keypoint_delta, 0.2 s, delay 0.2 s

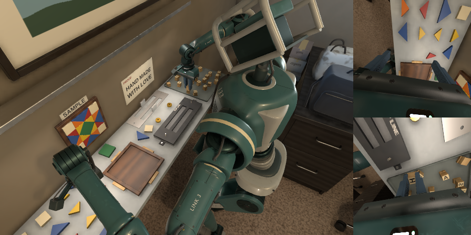R 59 728 913, 6 100 -2, -78 6 62, 17. L -256 638 265, -1 100 0, -77 -1 63, 110. Base. Camera 802, -1 73 68, 100 1 0

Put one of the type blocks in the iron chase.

R468505399504498500512500483 L500500500 B500500500
